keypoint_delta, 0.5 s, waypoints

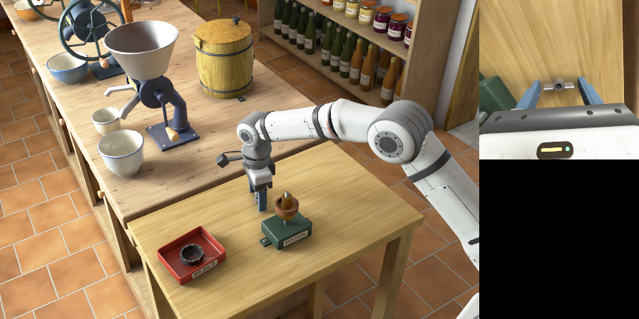R 8 931 988, 1 100 0, -28 0 96, 66. Camera 946, -3 63 78, 100 4 0

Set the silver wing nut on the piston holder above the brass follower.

R500499500493501524507501478
